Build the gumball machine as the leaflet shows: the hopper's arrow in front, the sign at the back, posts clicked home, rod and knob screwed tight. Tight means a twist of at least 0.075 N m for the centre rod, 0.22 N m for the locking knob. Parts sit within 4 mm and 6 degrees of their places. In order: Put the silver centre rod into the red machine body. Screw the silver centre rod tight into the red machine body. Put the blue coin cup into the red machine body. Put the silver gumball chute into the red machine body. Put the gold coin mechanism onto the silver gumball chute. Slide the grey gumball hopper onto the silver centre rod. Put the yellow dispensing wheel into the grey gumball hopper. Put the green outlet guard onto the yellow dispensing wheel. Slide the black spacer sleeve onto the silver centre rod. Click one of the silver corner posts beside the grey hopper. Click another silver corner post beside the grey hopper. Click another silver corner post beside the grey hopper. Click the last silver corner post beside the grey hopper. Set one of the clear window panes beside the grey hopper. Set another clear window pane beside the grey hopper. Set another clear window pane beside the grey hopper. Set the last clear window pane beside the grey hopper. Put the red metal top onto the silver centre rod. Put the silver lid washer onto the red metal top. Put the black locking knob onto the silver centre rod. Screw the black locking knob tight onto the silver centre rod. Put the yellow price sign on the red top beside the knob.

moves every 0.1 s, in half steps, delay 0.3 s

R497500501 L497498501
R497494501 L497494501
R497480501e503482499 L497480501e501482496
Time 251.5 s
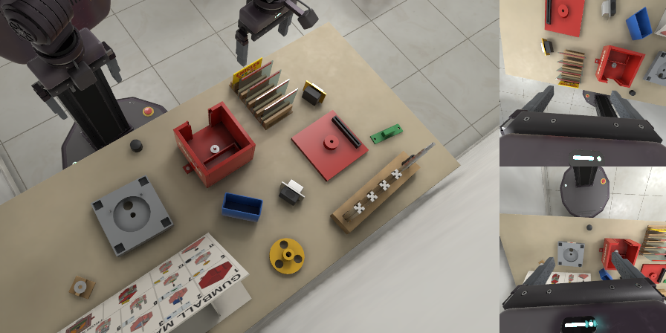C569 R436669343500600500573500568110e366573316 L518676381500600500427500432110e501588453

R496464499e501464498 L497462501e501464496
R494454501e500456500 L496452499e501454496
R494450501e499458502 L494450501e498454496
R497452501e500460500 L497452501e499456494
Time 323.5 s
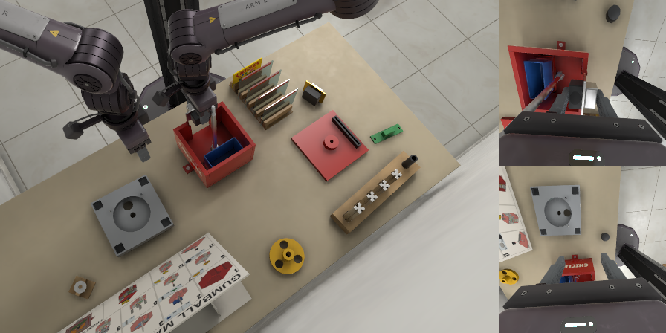C569 R451704334501600500442500582070e385604351 L482721365500600500442500582049e547618372

L502498504
hold
hold
hold
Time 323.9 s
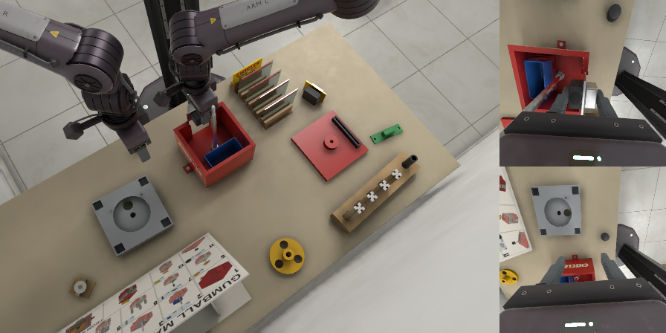C569 R451704335501600500442500582070e385604351 L483721365500600500442500582049e548618372

L502506501
R501498503 L502514501
L501518503
L501516503
L501514503
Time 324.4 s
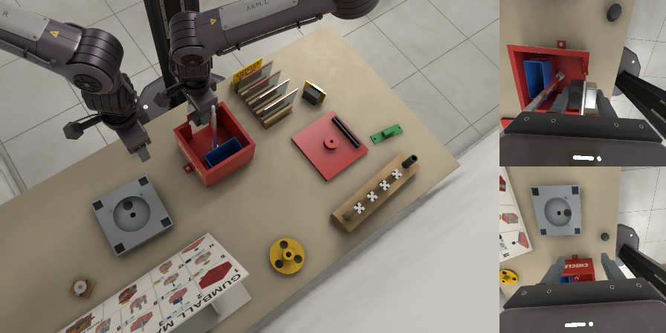C569 R451704335501600500442500582070e385604351 L483722365500600500442500582049e547619372

L501512503
hold
hold
hold
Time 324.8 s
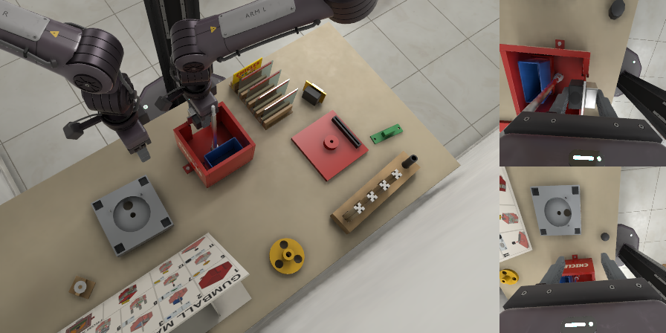C569 R451704335501600500442500582070e385604351 L483726365500600500442500582049e547621372

L501512503
L501528503
L502544501
L502556501
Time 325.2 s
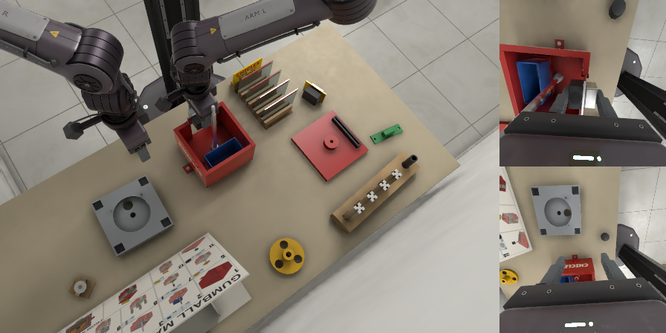C569 R451704335501600500442500582070e385604351 L483728365500600500442500582049e547622372

L501558503e483534501
L502552501e483528501
L502538501e486520500
L501522503e494514501
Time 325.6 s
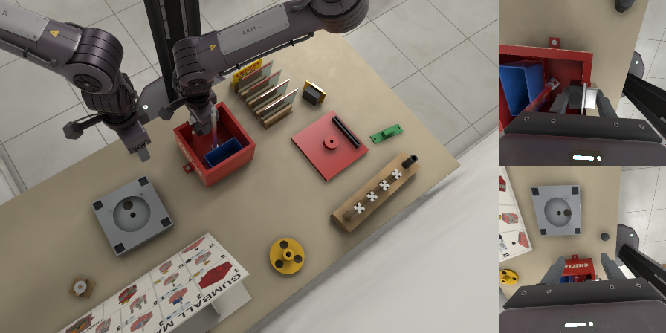C569 R451704335501600500442500582070e385604351 L483739365500600500442500582049e544629372

L501508503
hold
hold
L501500503500500500511
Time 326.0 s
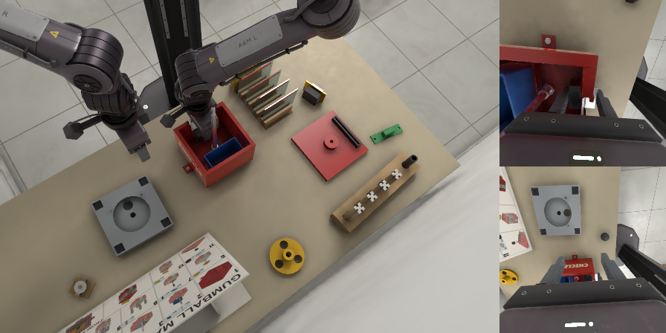C569 R451704335501600500442500582070e385604351 L483745365500600500442500582049e543632372

hold
hold
hold
hold
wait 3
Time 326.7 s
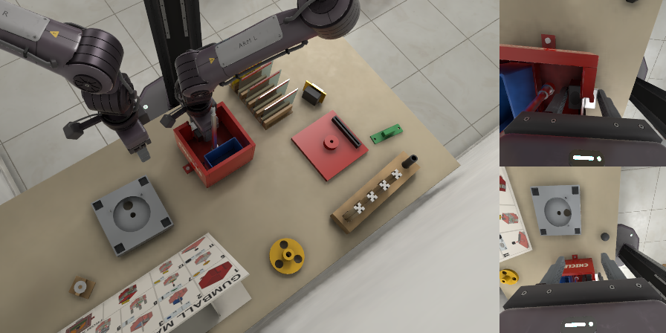C569 R451704335501600500442500582070e385604351 L483745365500600500442500582060e542633372

L502486501
L502470501
L502454501
L501440503
L501422503e511452498
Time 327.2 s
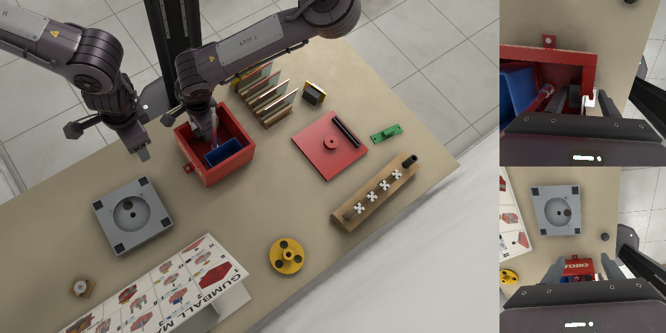C569 R451704335501600500442500582070e385604351 L483742365500600500442500582060e543631372

L499406502
L499398502
L501396503
L503396502e513432509
